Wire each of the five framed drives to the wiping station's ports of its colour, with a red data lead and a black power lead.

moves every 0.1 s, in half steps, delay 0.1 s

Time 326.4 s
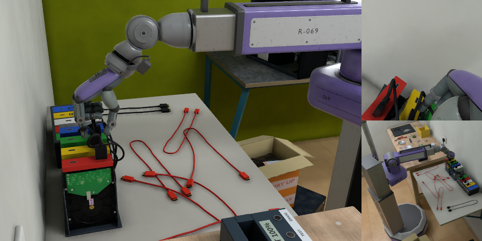C526 R458608445502600491404500473015t515524622i515570623m506536587r491532579l482532570e507558466

R503508492i500502500
R502504495
hold
hold
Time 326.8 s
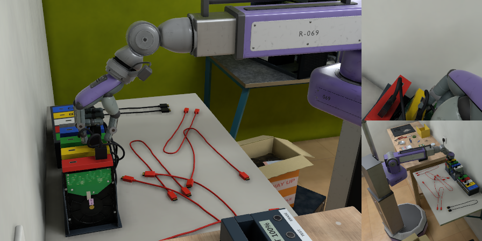C526 R458610443502600491404499473015t515524622i515571623m506536587r491532578l482532570e508559464

hold
R499502503t500501500i500499500
R497504504t500504500i500496500
R497504504
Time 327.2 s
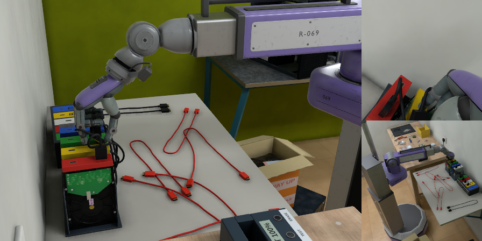C526 R458610443502600491404499472016t515524622i515572623m506536587r491532578l482532570e508560464

Rt500504501i500496500
Rt500503500i500495499
Rt500504500i500495499
Rt500505500
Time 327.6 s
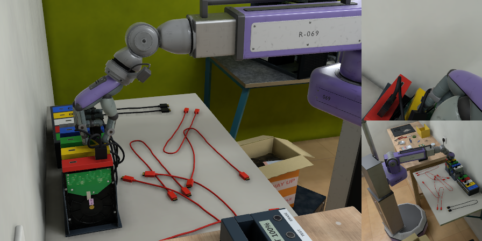C526 R458610444502600491404500472010t515527622i515568623m506536587r491532578l482532570e507560464

Ri500501500
Rt500500499i500506501
Rt500505498i500499500m500500499r500499499l501500500
Rt501510497i501492499m500498496r500499496l501500497
